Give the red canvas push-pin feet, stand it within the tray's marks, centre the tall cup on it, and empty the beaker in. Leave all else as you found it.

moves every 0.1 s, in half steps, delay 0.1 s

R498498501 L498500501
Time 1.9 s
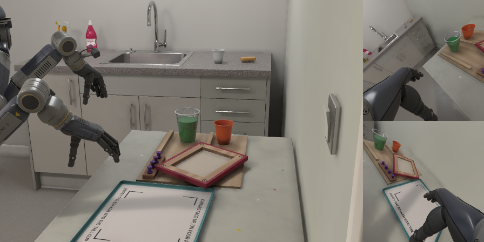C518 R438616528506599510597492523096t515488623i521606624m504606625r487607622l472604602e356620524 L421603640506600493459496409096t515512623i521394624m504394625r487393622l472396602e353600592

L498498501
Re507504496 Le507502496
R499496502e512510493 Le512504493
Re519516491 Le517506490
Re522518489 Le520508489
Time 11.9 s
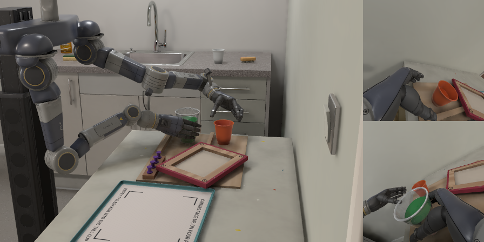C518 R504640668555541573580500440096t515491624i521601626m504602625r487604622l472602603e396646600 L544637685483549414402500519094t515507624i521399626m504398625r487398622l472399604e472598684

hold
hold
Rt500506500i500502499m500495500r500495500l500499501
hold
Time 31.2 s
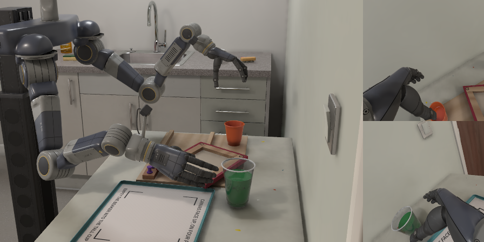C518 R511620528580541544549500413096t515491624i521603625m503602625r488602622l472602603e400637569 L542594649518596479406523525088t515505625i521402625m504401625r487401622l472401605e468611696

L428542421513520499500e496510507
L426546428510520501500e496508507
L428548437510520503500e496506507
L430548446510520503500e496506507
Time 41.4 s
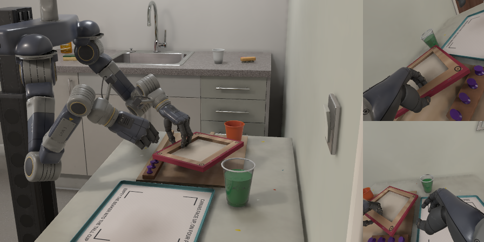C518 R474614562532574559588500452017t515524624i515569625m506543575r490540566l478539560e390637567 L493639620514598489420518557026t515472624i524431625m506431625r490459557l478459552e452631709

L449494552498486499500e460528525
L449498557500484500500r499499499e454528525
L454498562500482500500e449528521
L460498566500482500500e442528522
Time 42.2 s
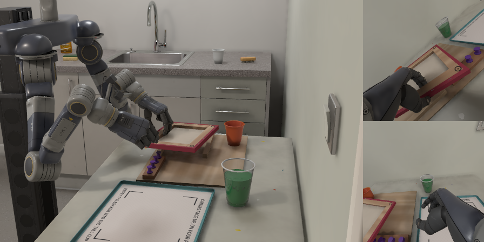C518 R474614562532574559588500452017t515524624i515569625m506543575r490540566l478539560e391637567 L478639646517598493408519534026t515472624i524431625m507431625r489458556l478458551e426643717

L508502564500482500500
L515506558502484499500
L516514548502486499500
L513522535501490498500
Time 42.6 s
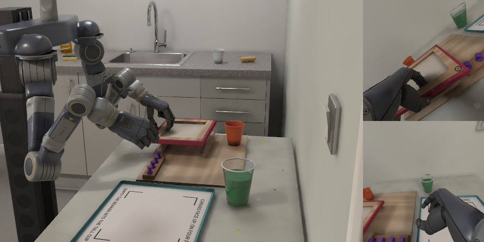C518 R474614562532574559588500452017t515524624i515569625m506543575r490540566l478539560e391637567 L481640659517598496404518522026t515472624i524431625m507431625r489458556l478458551e411646715

L507522521499494498500
L502520509e417496432
L499516502e440492447
L500510500501500498500e467492468
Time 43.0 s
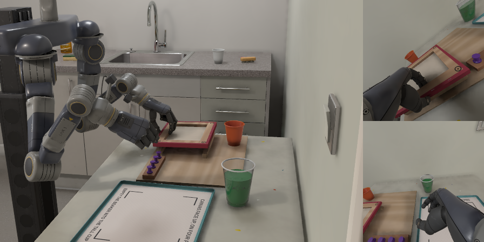C518 R473614562532574559588500452017t515524624i515569625m506543575r490540566l478539560e391637567 L482645662517598496403518519026t515472624i524431625m507431625r489458556l478458551e397646705

hold
hold
L498498501
hold
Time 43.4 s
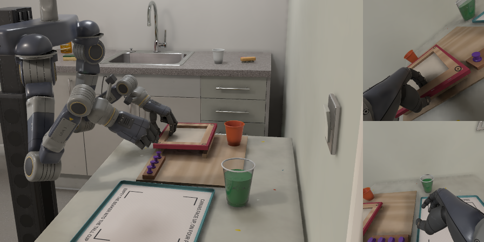C518 R474615562532574559588500452017t515524624i515569625m506543575r490540566l478539560e391637567 L482646662518598496404518519026t515472624i524431625m507431625r489458556l478458551e392645701

hold
hold
L499500502
L500504500500498500500
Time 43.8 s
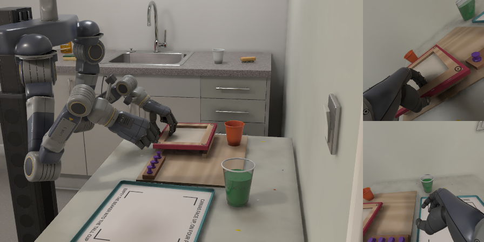C518 R474615562532574559588500452017t515524624i515569625m506543575r490540566l478539560e391637567 L482646662518598496404518519026t515472624i524431625m507431625r489458556l478458551e392645700

L500508500499498502500
L502510501
L502510501
L500508500
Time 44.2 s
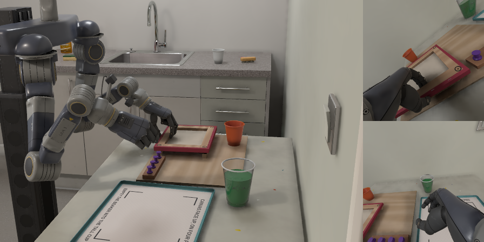C518 R474615562532574559588500452017t515524624i515569625m506543575r490540566l478539560e391637567 L483649661516599496403517518026t515472624i524431625m507431625r489458556l478458551e391645700

L498506501
L498506501
hold
Li498520494m499520492r500499500
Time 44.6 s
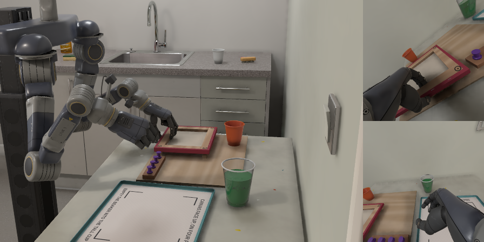C518 R473615562532574559588500452017t515524624i515569625m506543575r490540566l478539560e391637567 L482649661517598496403517518026t515471624i524431626m507430625r490458556l478458551e389644699

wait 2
R499500510499502504500 L498508501499500502500t502483495i498510498m499510497
R501506521496506507500e496500499 Lt499500500i499500500m499500500r500501500
R499514533494510513500 L500506500t500502500i499499500m500499500
R499520543493516517500 Lt500503500i500498500m500498500
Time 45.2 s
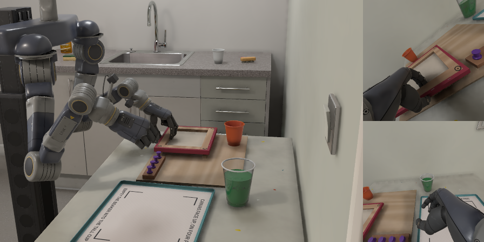C518 R474615563531576558587502450017t515524624i515569625m506543575r490540566l478539560e390637567 L482650661516599496403517518027t515472624i524429626m507429626r490457556l478458551e390645699

R498524553488520520500 L499504502t500503500i500497500m500497500
R496528555486522523500 L498500501t500508500i500494499m500493500r500501502l500501501
R493528550486522523500 L500490500t500509500m500492500r500502503l501503503
R492526544487522519500 L501478502t500506500i500499500r500501506l501502505
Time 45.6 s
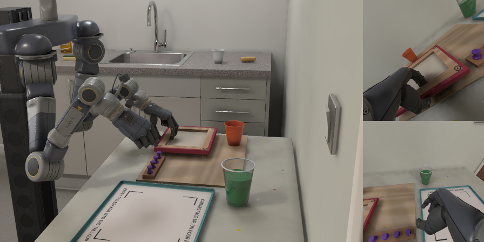C518 R473622575526585546576511436017t515524624i515569625m506543575r490540566l478539560e393639570 L482649661516599496403516518039t515479624i524424625m507424625r490459557l478459551e392645701

R493524533488520515500 L502472509498498501500t500501500m499501500
R493520527488518513500 L504470518497496505500m499504500r500500503e610500598
R491520525489518511500 L511468530494494509500i500501500r500500502l500500502e608488589
R492522523487520511500 L523464546489492511500r500500502e583484562
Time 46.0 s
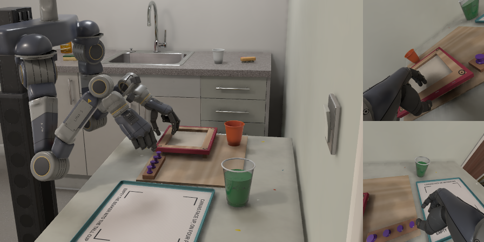C518 R471628581522592534564513424017t515524624i515569625m506543575r490540566l478539560e396639572 L484643664514599495402515516042t515482624i524424626m506424625r490460562l478461556e412645718

R490522520487520511500 L528466557484490514500r500500502l500500502e553486541
R492516514487518509500 L524474556482488512500r500500502e524490525
R502504517491512504500e525472455 L522484556483488510500r500500502l501500502e505494518
R502504517491512502500e527424383 L522488556483490510500
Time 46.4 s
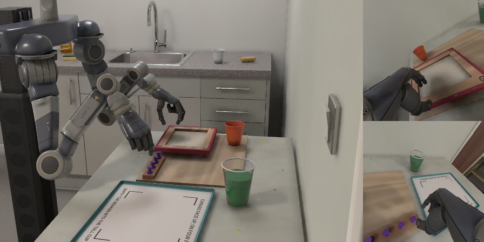C518 R470632585519596522552509415017t515524624i515569625m506543575r490540566l478539560e400637569 L489637675506598483400507506042t515482624i524425626m506425625r490460565l478461558e419643724

R494518509490516508500e538378353 L526486565477488510500
R488526505487520509500e559352373 L528482580470484513500
R490526506488520507500e563376426 L529476593466484510500
R496524507491516504500e549428474 L524470594465484507500
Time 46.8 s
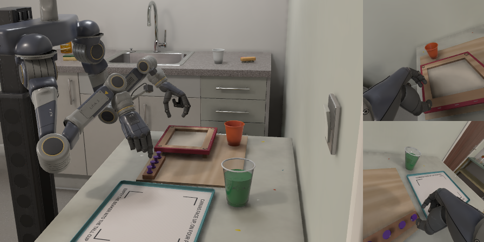C518 R469636586518598510540502409017t515524624i515569625m506543575r490540566l478539560e411609544 L495634690500593464400498495042t515482624i524425626m506425625r490460566l479461559e419641729

R500522506495510503500e531466494 L519462590464486503500
R501518502e516482496 L512454586465486499500
R499512502e507486496 L507446583466488495500
Re505486495 L503440582467490493500
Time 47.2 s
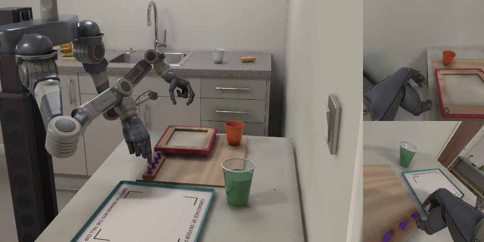C518 R470641587516599506534500406017t515524624i515569625m506543575r490540566l478539560e416604543 L500624709504580441401494485042t515482624i524425626m506425625r490460566l479461559e419639735

R500500500 L498436582469490492500
R500500500500500500500 L493436579470490488500
L489442565474492489500
L488450551480494490500
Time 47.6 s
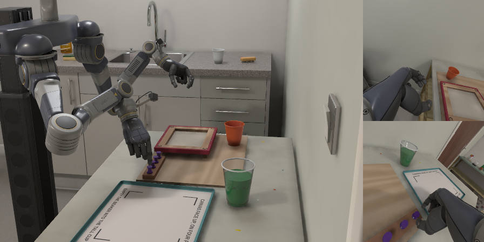C518 R470641587516598506534500406017t515524624i515569625m506543575r490540566l478539560e416603542 L500611725513566426402497480042t515482624i524425626m506425625r490460566l479461559e420637740

L491464535488496492500
L492480521493498496500
L496490507497500497500
L498496501
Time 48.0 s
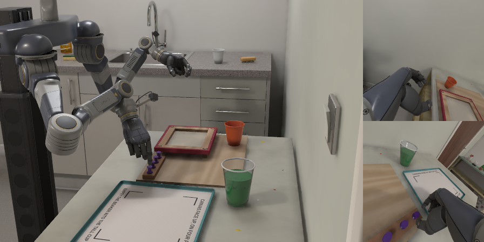C518 R470641587516598506534500406017t515524624i515569625m506543575r490540566l478539560e416603542 L498603733519556419403500477042t515482624i524425626m506425625r490460566l479461559e420635744

hold
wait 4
R496500499 L499500498
R497500497
hold
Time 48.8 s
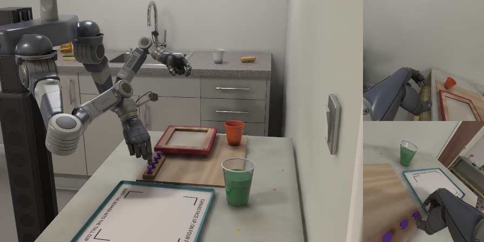C518 R470641587516598506534500406017t515524624i515569625m506543575r490540566l478539560e416603542 L499603733520556419403501477042t515482624i524425626m506425625r490460566l479461559e420635743

L497498497
hold
hold
R500504500e502492499
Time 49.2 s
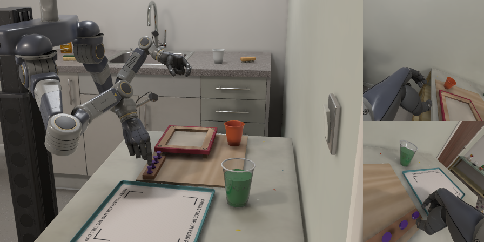C518 R470642587516598506534500406017t515524624i515569625m506543575r490540566l478539560e416603542 L498603733520556419403501477042t515482624i524425626m506425625r490460566l479461559e420635743

R500510500e505486497
R501516502e509482496
R501524502e507488498
R504528501e502500501
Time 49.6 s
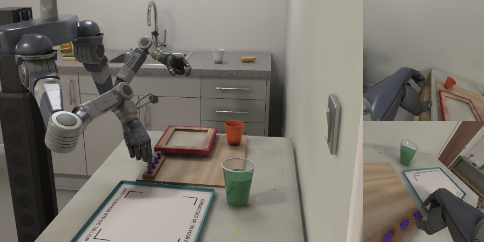C518 R470644587516599506534500406017t515524624i515569625m506543575r490540566l478539560e417600542 L498603733520556419403501477042t515482624i524425626m506425625r490460566l479461559e420635743

R502526501
R499520502
R500512500
hold
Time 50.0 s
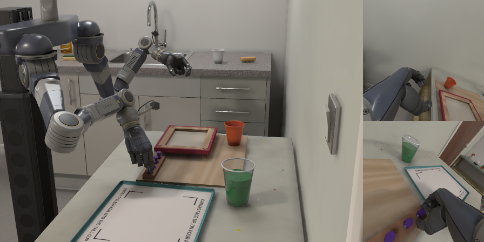C518 R471650588516599506534500406017t515524624i515569625m506543575r490540566l478539560e417601542 L498603733519556419403501477042t515482624i524425626m506425625r490460566l479461559e420635743

hold
hold
Rt500505500i499495500
hold
Ri500495500
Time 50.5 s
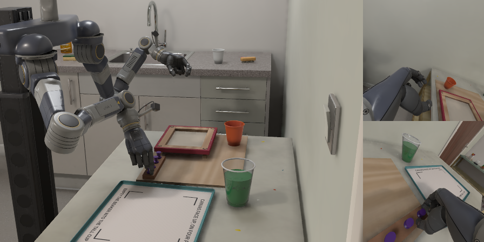C518 R471650588516598506534500406012t515528624i515566626m506543574r490540566l478539560e417601542 L498603733519556419403501477042t515482624i524425626m506425625r490460566l479461559e420635743

Rt500504500i501494500
Rt500504500i501495500
R498500499i501494500
Rt500504500i500495500
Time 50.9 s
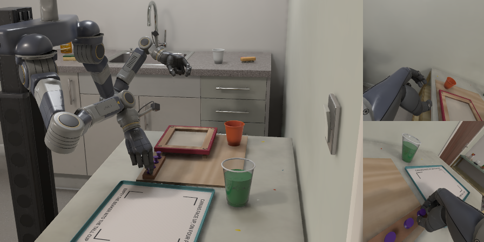C518 R471650588516598506534500406005t515532624i516560626m506543574r490540566l478539560e417601542 L498603733519556419403501477042t515482624i524425626m506425625r490460566l479461559e420635743

Rt500504500i500495500
Rt500502500i501494500
Rt500503499i501496498r500500499
Rt501507498i502492497m500500498r500500498l501500498
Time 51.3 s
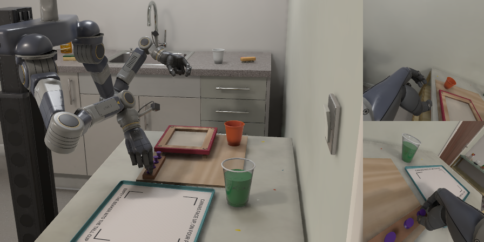C518 R471650587516598506534500406002t515533625i516557627m506543574r490540566l478539560e417601542 L498603733520556419403501477042t515482624i524425626m506425625r490460566l479461559e420635743

Rt501512496i502488495m500500497r500500497
R498496499i501489496m500500497r500500497l501500497
R498492499i501488496m500500497r500500497
R499482502m500500497r500500497l501500497
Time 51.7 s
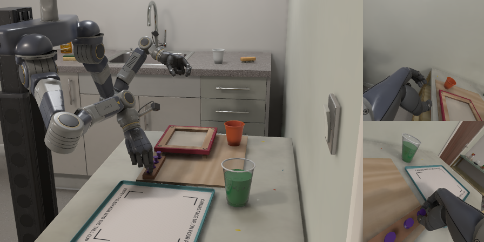C518 R471650588516598506534500406001t515534624i516556626m506543572r490540563l479539557e417601542 L498603733519556419403501477042t515482624i524425626m506425625r490460566l479461559e420635743

R501470504m500500497r500500497
R504462509500498500500e522476502
R509458519500496500500m500500497r500500497l500500498e538458504
R521464537500492500500e556448515
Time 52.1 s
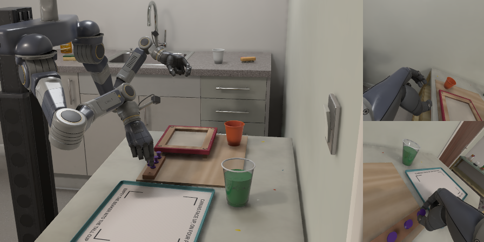C518 R472642590516598506536500407001t515534624i516556626m506544568r490540560l479539554e422596543 L498603733520556419403501477042t515482624i524425626m506425625r490460566l479461559e420635743

R536478557500488500500e571444529
R545490570500484500500t502511497m500500497r500501498l500501498e576442541
R550496578500482500500e569462550
R551498580500480500500e559488557
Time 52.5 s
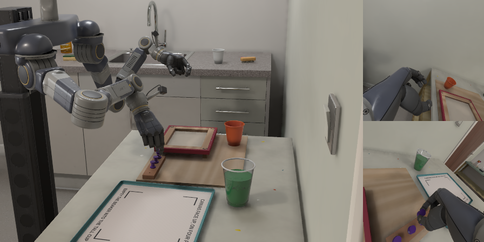C518 R481639602515599507544499410001t515534624i516556626m506544565r490540557l479540552e434587549 L498603733520556419403501477042t515482624i524425626m506425625r490460566l479461559e420635743

R551498580500480500500m500501498r499501499l500501499e551496557
R549500579502480499500e545496562
R549500579502480499500e540498560
R551498580501480498500r500502499l500501500e537494562
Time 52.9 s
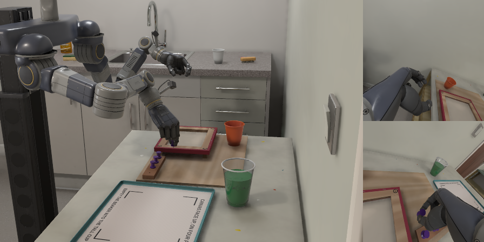C518 R492639621514599510558500418002t515534624i516556626m506545563r490541556l478541551e446585562 L498603733520556419403501477042t515482624i524425626m506425625r490460566l479461559e420635743

R551498580501480498500e534494565
R551498580501480498500e529492562
R551498580501478498500e524500564 L498498499
R549498579501478498500e520506565
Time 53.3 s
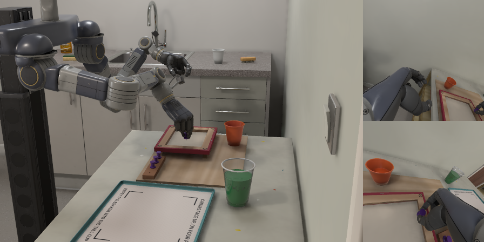C518 R504639639512599512570500428002t515534624i516556626m506545563r490543556l478542551e454583577 L498603733520556419403500477042t515482624i524425626m506425625r490460566l479461559e420635743

R550498578500480500500
R551498578502480501500
R551498580502480499500
R546500575501482498500e506494570
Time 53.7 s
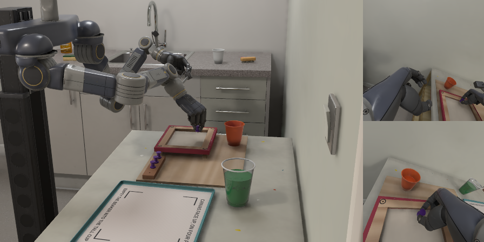C518 R517639660509599514581500442002t515534624i516556626m506545563r490543556l478542551e458584596 L499603733520556419403501477042t515482624i524425626m506425625r490460566l479461559e420635743

R542500567501486498500e502492569
R535502553501490498500
R525504538
R515504523
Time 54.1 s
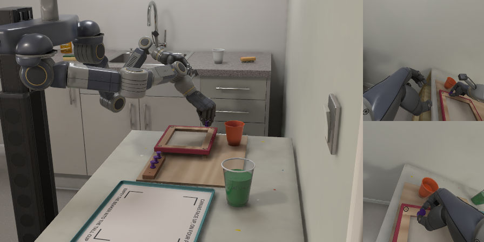C518 R525640672509599514586500448002t515534624i516556626m506545563r490543556l478542551e458583610 L499603733520556419403501477042t515482624i524425626m506425625r490460566l479461559e420635743

R507502512
hold
hold
R499500498
hold
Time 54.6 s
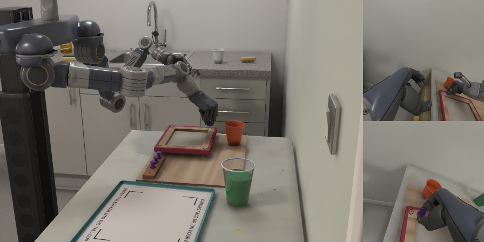C518 R527640674509599515585500448002t515534624i516556626m506545563r490543556l478542551e458583613 L498603733519556419403501477042t515482624i524425626m506425625r490460566l479461559e420635743

hold
R498498499
R504498507
R512500518
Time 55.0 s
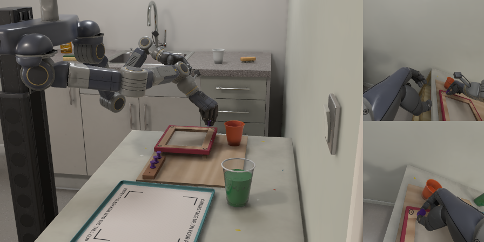C518 R527640675509599514585500448002t515534624i516556626m506545563r490543556l478542551e458583614 L498603733519556419403501477042t515482624i524425626m506425625r490460566l479461559e420635743

R515504523
R513508520
R508508510
R499508502
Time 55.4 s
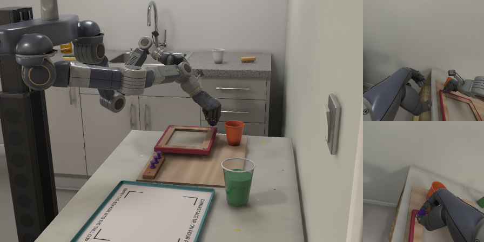C518 R530642679509599514585500448002t515534624i516556626m506545563r490543556l478542551e456583621 L499603733520556419403500477042t515482624i524425626m506425625r490460566l479461559e420635743

R497508497
R497508497
R499506498
R498506499
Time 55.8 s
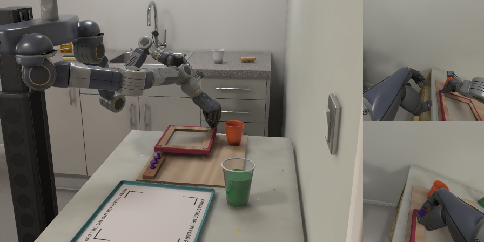C518 R531644679509599515585500448002t515534624i516556626m506545563r490543556l478542551e456584622 L498603733520556419403501477042t515482624i524425626m506425625r490460566l479461559e420635743

R496506499
hold
hold
hold
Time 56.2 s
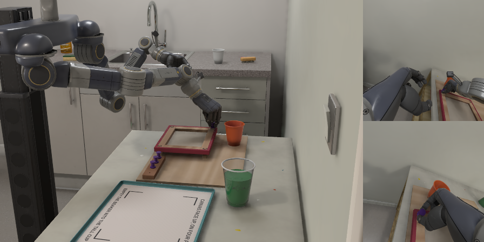C518 R531644679509598515585500448002t516534624i516556626m506545563r490543556l478542551e456585622 L498603733520556419403501477042t515482624i524425626m506425625r490460566l479461559e420635743

R497506497t501520493i503480492m500500501r500500501l501499501
R497510497t503531486i506470484
R497514497t504535483i504467480
R499516496t510534484i499469481l500500499
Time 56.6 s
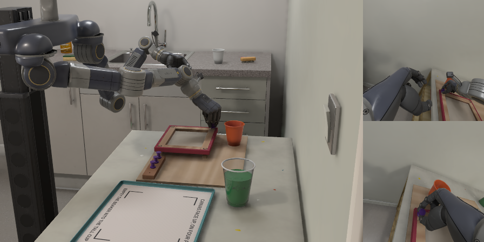C518 R531645680509598515586500448000t509537623i522553625m506545564r490543557l479541552e456585622 L498603733520556419403501477042t515482624i524425626m506425625r490460566l479461559e420635743

R496520493500500500500t515531485i504467480m500500499r500500499
R494522492t518531485
R496524491
R496522491t513531485
